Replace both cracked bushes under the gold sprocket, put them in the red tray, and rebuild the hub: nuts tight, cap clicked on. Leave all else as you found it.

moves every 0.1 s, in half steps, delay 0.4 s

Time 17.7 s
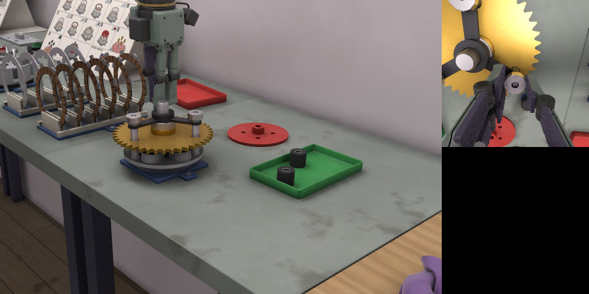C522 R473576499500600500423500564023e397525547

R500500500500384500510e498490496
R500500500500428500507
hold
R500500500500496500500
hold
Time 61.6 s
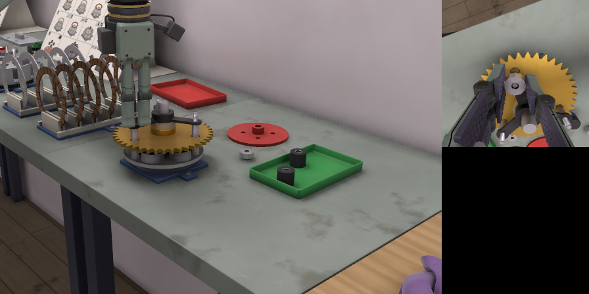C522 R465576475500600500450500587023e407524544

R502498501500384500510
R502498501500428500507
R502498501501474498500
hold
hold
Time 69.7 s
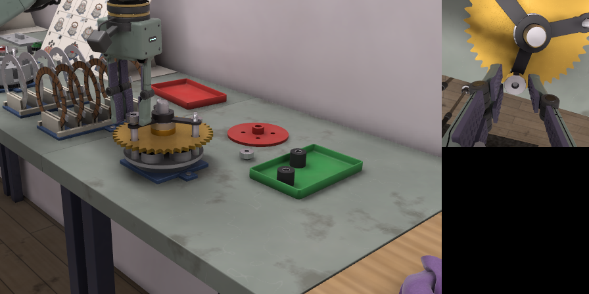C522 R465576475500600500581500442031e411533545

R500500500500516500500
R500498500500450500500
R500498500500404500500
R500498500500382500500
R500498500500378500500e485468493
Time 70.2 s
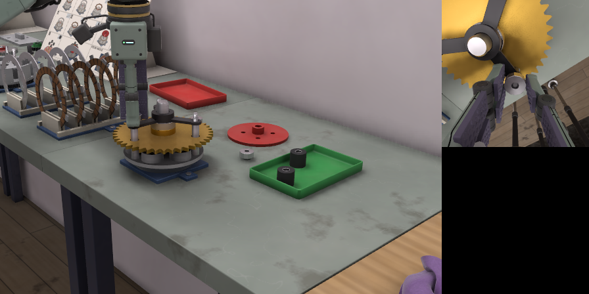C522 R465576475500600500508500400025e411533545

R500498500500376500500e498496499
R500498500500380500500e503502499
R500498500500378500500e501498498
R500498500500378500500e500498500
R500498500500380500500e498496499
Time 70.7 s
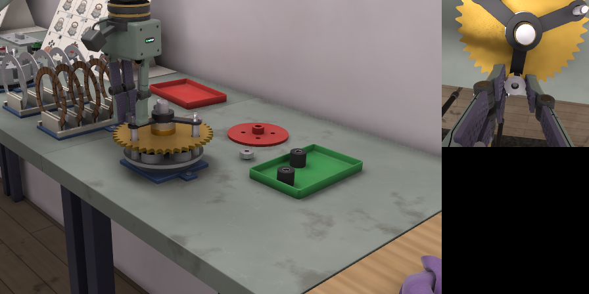C522 R465576475500600500584500445023e407524544

R500498500500378500500e500500500
R500498500500380500500e503508502
R500498500500380500500e498494499
R500498500500376500500e498496499
R500498500500376500500e499502502
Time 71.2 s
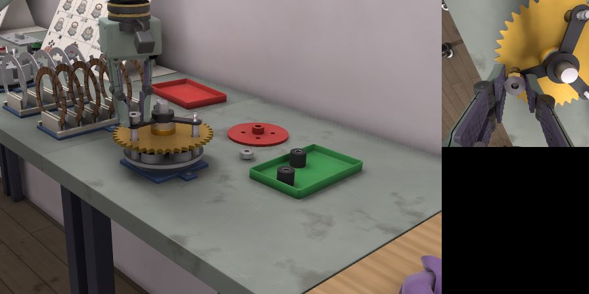C522 R465576475500600500591500542023e407524544

R500498500500380500500e500500500
R501498498500380500500e500500500
R501498498500376500500e500498500
R500498500500380500500e498496499
R500498500500378500500e500500500
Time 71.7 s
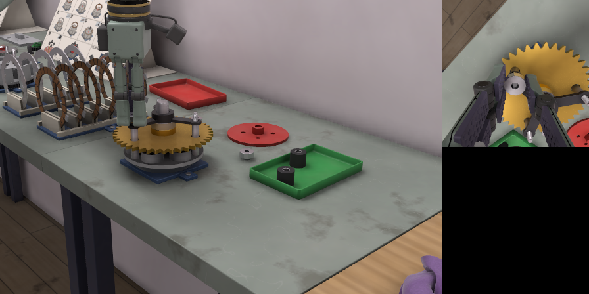C522 R465576475500600500502500600023e407525544

R502498501500378500500e503508502
R502498501500378500500e498496499
R502498501501388498510
R502498501501428498507
hold
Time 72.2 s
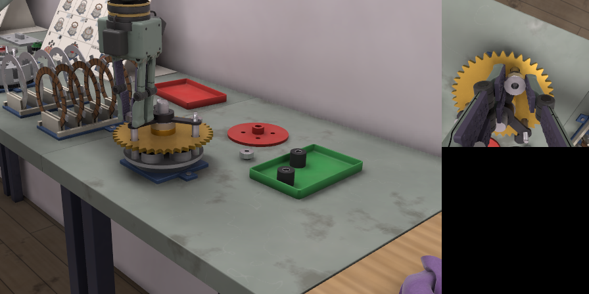C522 R465576475500600500412500547023e407524544

hold
hold
hold
R498500499500550500500e515532510
R498500499499600502500
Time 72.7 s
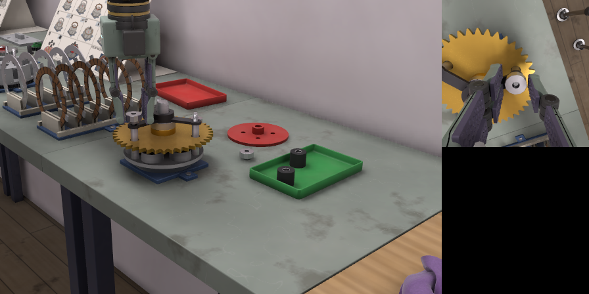C522 R465576475500600500404501472031e405520542

R500502500499618502500
R500500500500622500500
R500500500501620498500e515528502
R498500499500624500500e509516501
R500500500502624501500e506504499
R501500498500624500500e501498498
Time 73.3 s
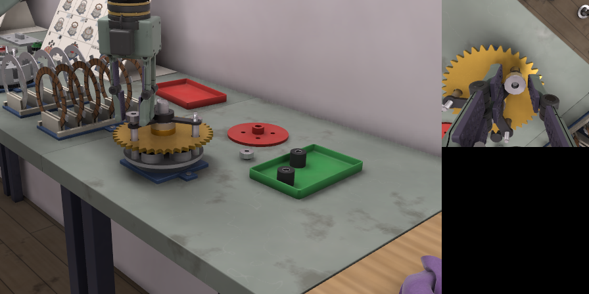C522 R465576475500600500402500518030e409529545

R500500500500620500500e500500500
R500500500500620500500e497496501
R500500500500624500500e499500502
R500500500500622500500e502504501
R500500500500622500500e500500500
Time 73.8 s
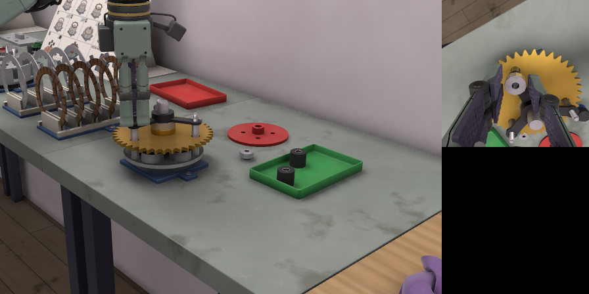C522 R465576475500600500474500596030e411533545

R500500500500620500500e497498501
R500500500500622500500e497498501
R500500500500624500500e497498501
R500500500500622500500e501506503
R500500500500622500500e500500500
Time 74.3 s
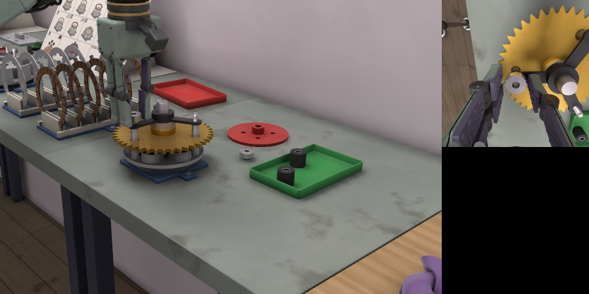C522 R465576475500600500582500557030e411533545

R500500500500622500500e498494499
R500500500500612500482e498496499
R500500500500572500500
R500500500500512500500
R500500500500450500500
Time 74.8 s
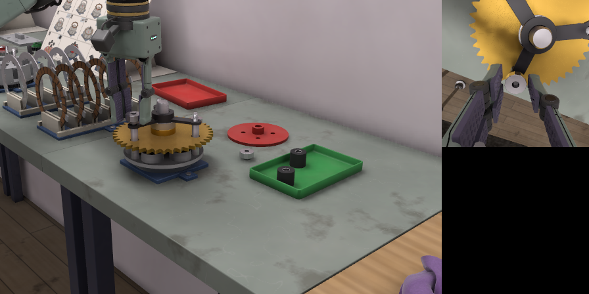C522 R465576475500600500587500450030e411533545

R500500500500404500500
R500500500500384500500
R500500500500380500500e485468493
R500500500500378500500e498496499
R500500500500378500500e502502501
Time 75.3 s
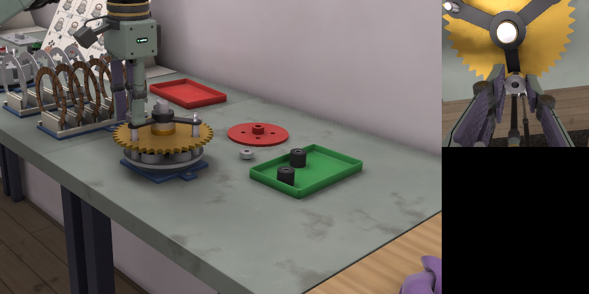C522 R465576475500600500563500423024e410531545

R499500502500378500500e500500500
R497500501500378500500e503508502
R497500501500378500500e498496499
R498500499500376500500e497492498
R498500499500378500500e502504501
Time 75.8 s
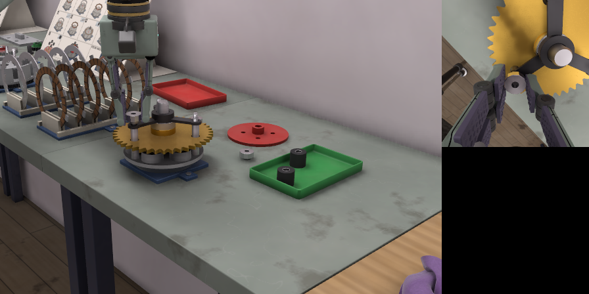C522 R465576475500600500598500520023e407524544

R498500499500378500500e501506503
R498500499500380500500e496498502
R498500499500378500500e497498501
R498500499500380500500e497496501
R498500499500376500500e499500502
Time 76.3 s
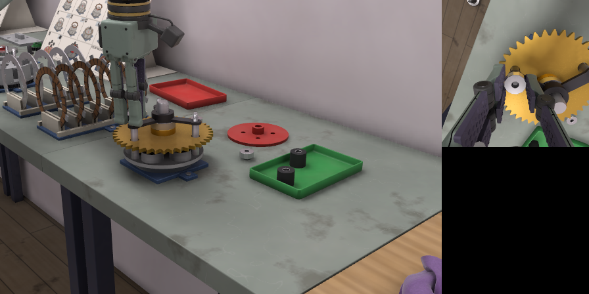C522 R465576475500600500535500594023e407524543

R498500499500378500500e503508502
R498498499500378500500e498496499
R499496497500380500500e499494497
R499492497501384498500e492482495
R498480499500428500500
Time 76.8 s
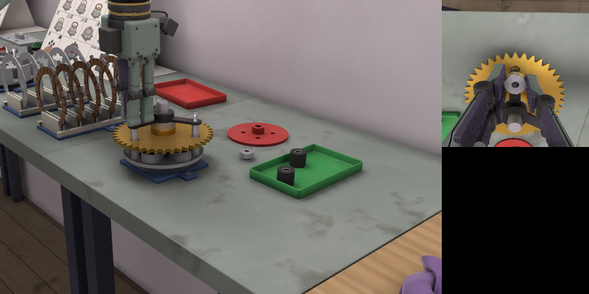C522 R465576475500600500424500565023e407524543

R498468499
R500476500
hold
R500498500500500500500
hold
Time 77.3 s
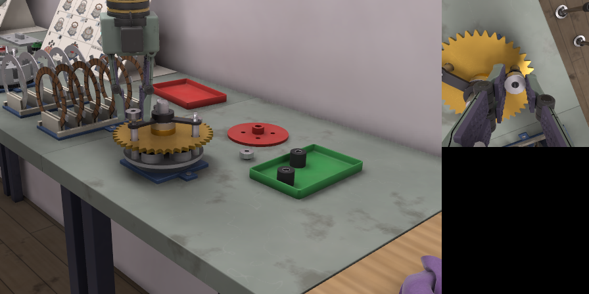C522 R465573475500600500404500473023e405521542

R504498498500502500500
R524486489500516500500
R549476479500536500500
R577490464500558500500
R597516455501572498500e604538460
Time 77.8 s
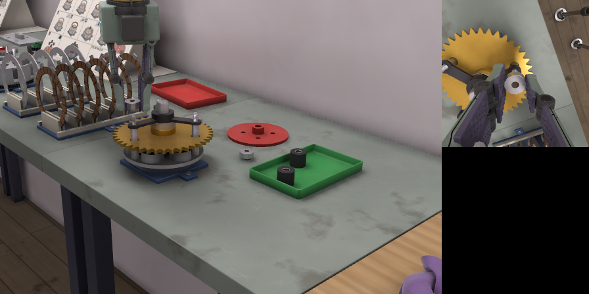C522 R465570475500600500404500472023e405519542

R603542454499580497500
R596562457499582497500
R581580462499582497500
R568594468499582497500
R546594480499568497500
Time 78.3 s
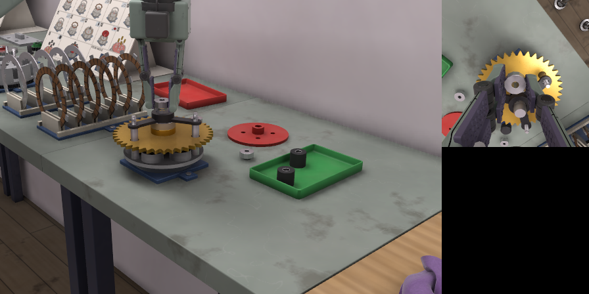C522 R480569468499600500401499511023e422523535

R523582491499548497500
R509560496499526497500
R503540499
R500520500
R499506502500500500515
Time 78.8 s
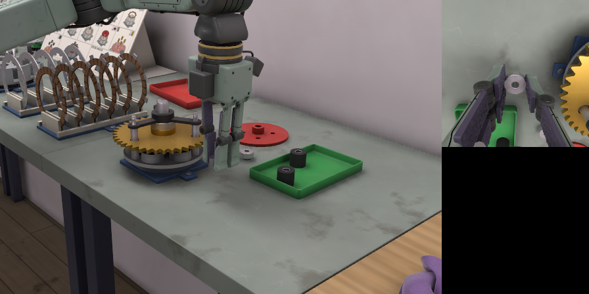C522 R500589459499600500432499573023e440539526

hold
hold
hold
hold
hold
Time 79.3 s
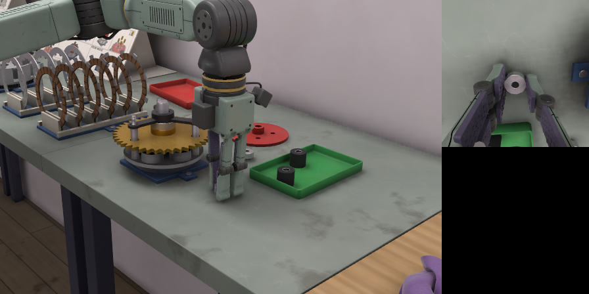C522 R501599458500600500441500581024e441544526

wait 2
R498476499
R498450499500500500514
R495422504500506500500e495470497
R490406512500512500500
R478402527500520500500
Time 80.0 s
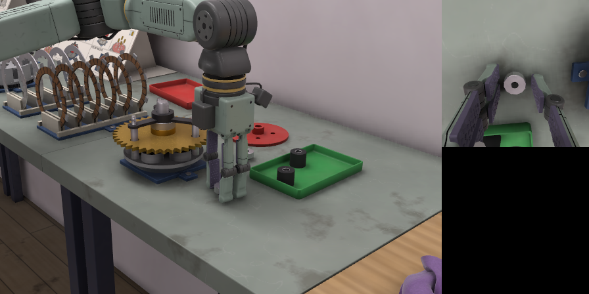C522 R501599459500600500441500581039e441544526

R464406538502526501500
R447420554502528501500
R436440566500528500500e432472547
R429460574499528502500e416474553
R429478574501528503500
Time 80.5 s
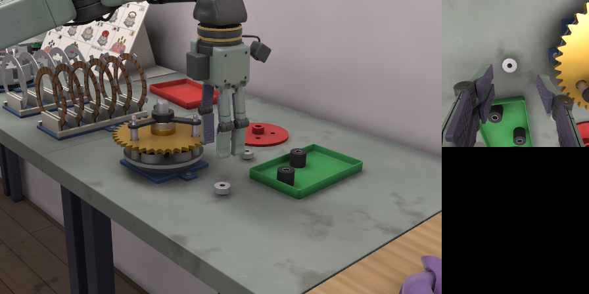C522 R498579461501600500448501585053e438535527

R439500563501524503500
R453516551501518503500e441508536
R476524527e459494519
R490524508e477488507
R498516499500500500500e492494502
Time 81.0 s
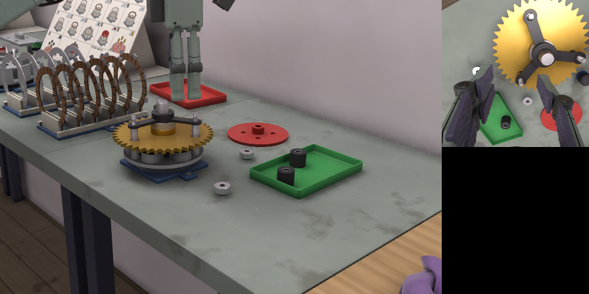C522 R484564476501600500469500595053e420528539

hold
hold
hold
R502518501
R501536503
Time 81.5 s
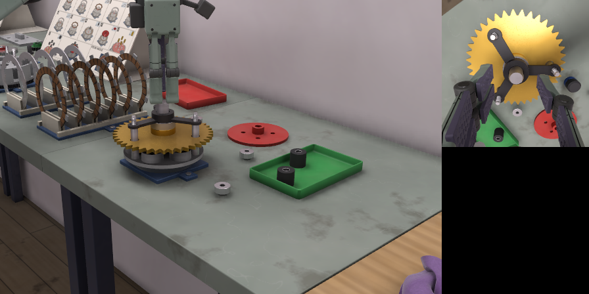C522 R476569485500600500479500598053e411528544

R501540503
R502530501500500500473
R501516498
hold
hold
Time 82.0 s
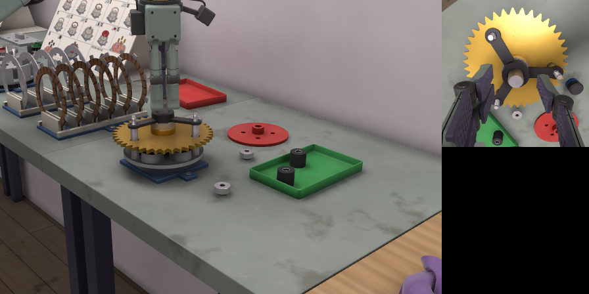C522 R476572485500600500479500598053e410530544

hold
hold
hold
hold
R499494502
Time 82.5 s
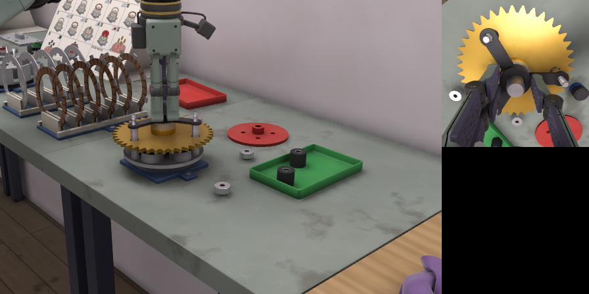C522 R476577485500600500479500598037e411532545

R499458502
R505426508
R523436543
R542468586
R550498608
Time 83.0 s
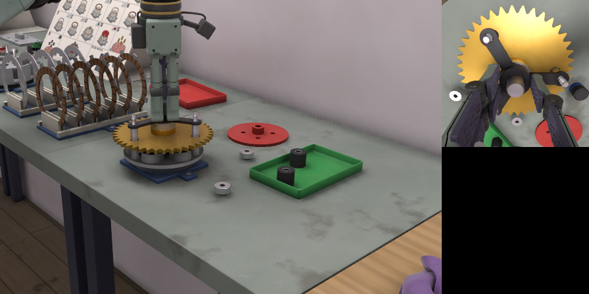C522 R476576485500600500479500598036e410532545

R553508610
R553516610
R552520609e501498498
R552524612e505498496
R553526610
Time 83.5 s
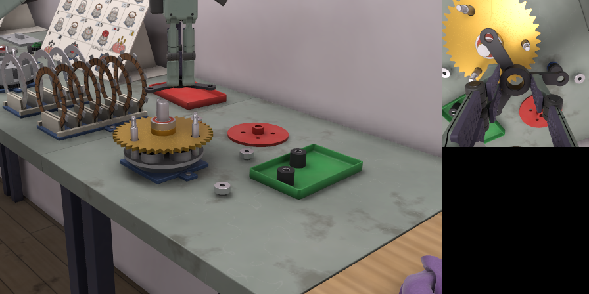C522 R483565500500600499479501598036e409529545

R553532607
R552538604
R550548600
R545558593
R536566573
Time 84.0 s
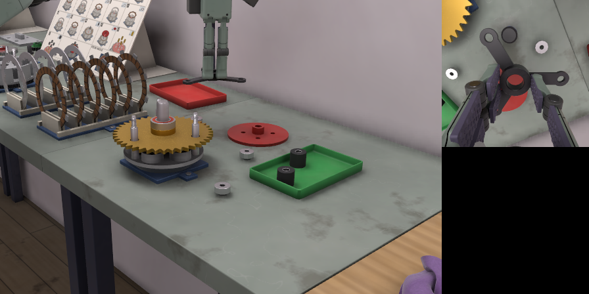C522 R497571529499600499479501598036e411531544

R525570549
R512558522
R505542508
R500520500
hold
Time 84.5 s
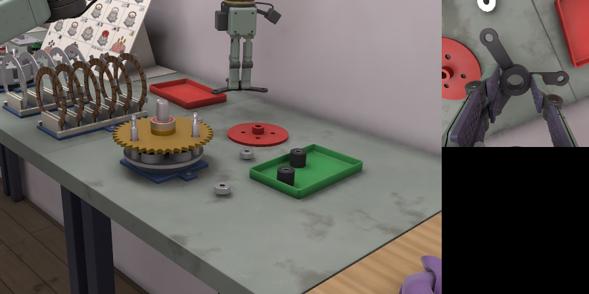C522 R509584553499600499479501598036e421539542

R501498498
hold
hold
R500502500500500496500
R497506501499500490500
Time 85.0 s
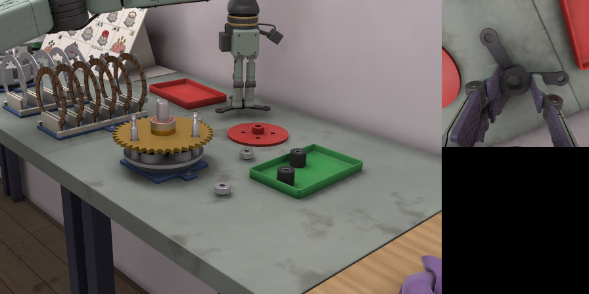C522 R510594556500600500479500598036e422544542

R497516501
R497522501
R501518498
R500506500500500500516
hold
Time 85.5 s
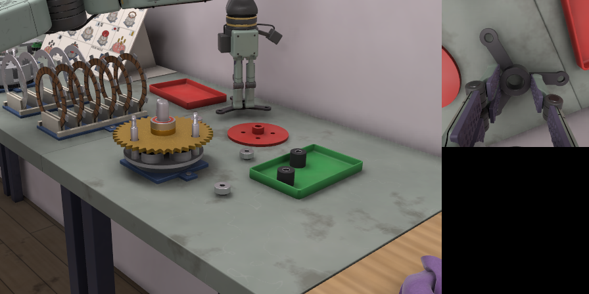C522 R510594556503600500479500598036e419544544

hold
hold
hold
hold
hold
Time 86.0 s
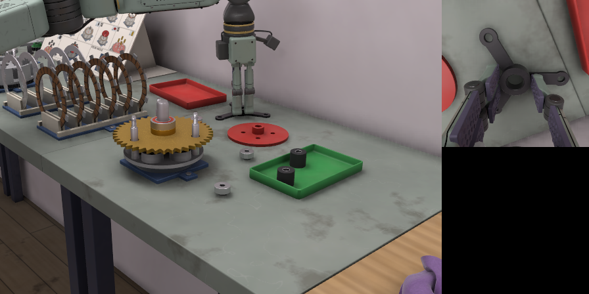C522 R510598556504600500479501598038e418546545

hold
R500482500
R498462496500500500504
R488440474
R475428446
R461426420
R454438404501500503500
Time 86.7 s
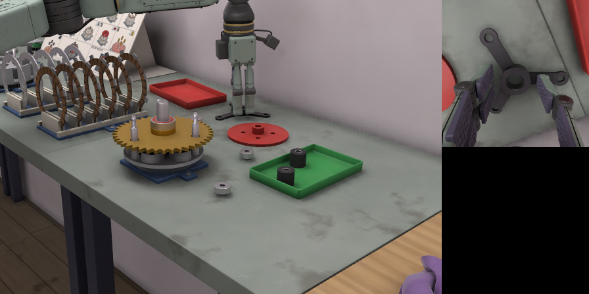C522 R510596556504600500479501598052e418546545

R449450394
R449458394498500503500
R446464392498500503500
R447466390500500504500e488478497
R447468386
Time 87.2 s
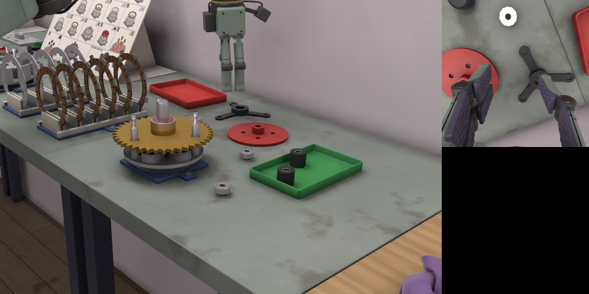C522 R503579541504600501479500598056e412536546

R447472386498500503500
R447478390
R449482394498500503500
R456492405498500503500
R464502423498500503500
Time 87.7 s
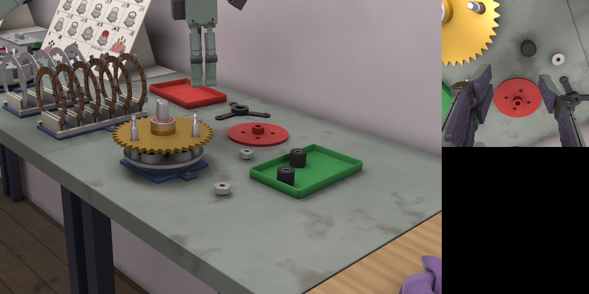C522 R489569512503600501479499598056e406528545

R480514457
R494518484
R498514499
R500506500
hold
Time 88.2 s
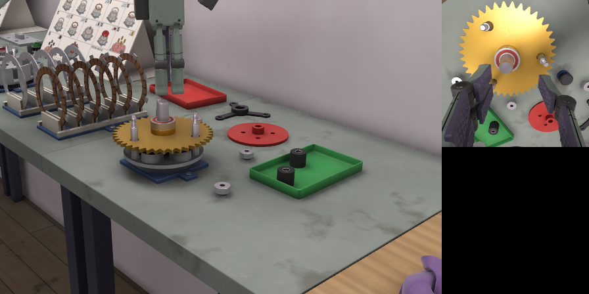C522 R476566487501600501479499598056e407522542

hold
R502532501
R502564501
R502572501e509538513
R502558501500500500473
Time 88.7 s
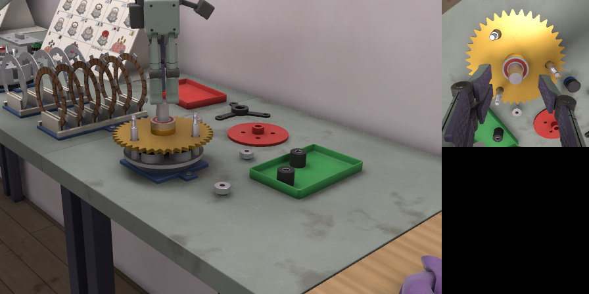C522 R476569485500600500479500598056e408523542

R500534500
hold
hold
hold
R500500500
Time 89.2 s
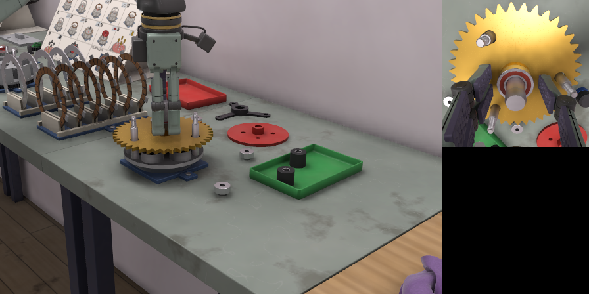C522 R476583485500600500479500598055e409529545

hold
hold
R500496500
R500474500
R500446500
